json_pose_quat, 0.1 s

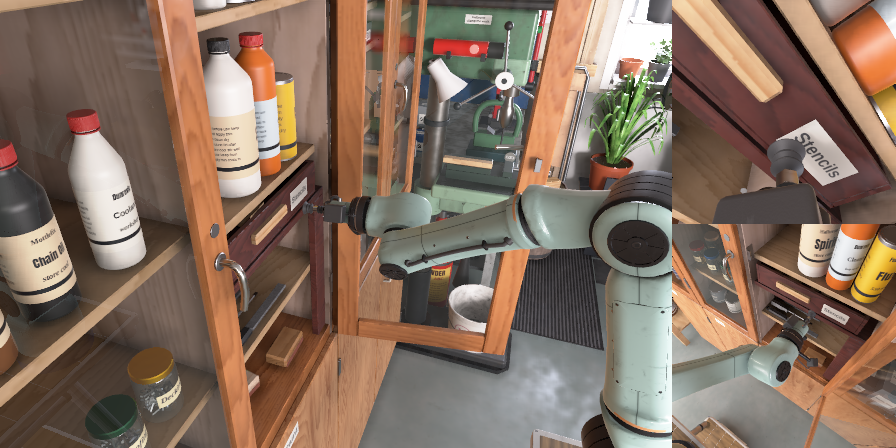R 863 -226 1403, 100 0 -7, 7 -39 92, 40. Camera 523 510 1856, 30 -80 -52, -94 -35 0
{"arm": {"position": [0.863, -0.226, 1.403], "rotation": [0.376, 0.610, 0.405, 0.569], "gripper": 0.040}}

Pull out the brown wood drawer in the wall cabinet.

{"arm": {"position": [0.882, -0.226, 1.402], "gripper": 0.000}}
